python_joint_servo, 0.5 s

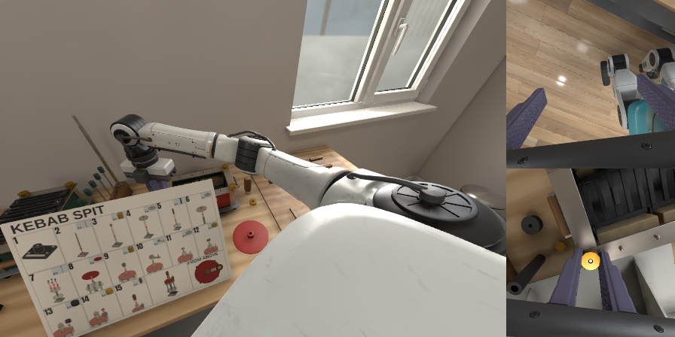R joints 75 23 -64 64 -112 101 95, 588 -187 127, 1 0 -100, -86 -50 0, 23. L joints 12 127 26 129 -38 92 -135, 247 279 365, 0 0 -100, 0 -100 0, 128. Torso joints 338. Base. Head -52 38. Camera 123 -68 560, 49 -62 -61, -79 -61 0
right.servo_j([1.306, 0.393, -1.110, 1.112, -1.961, 1.765, 1.663])
right.gripper.move(0.023)
left.servo_j([0.207, 2.223, 0.454, 2.251, -0.655, 1.605, -2.356])
left.gripper.move(0.128)
torso.move(0.338)
base.move(0.000, 0.000, 0.000)
head.move(-0.909, 0.658)

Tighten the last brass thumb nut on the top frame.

right.servo_j([1.306, 0.394, -1.110, 1.114, -1.962, 1.767, 1.686])
right.gripper.move(0.000)
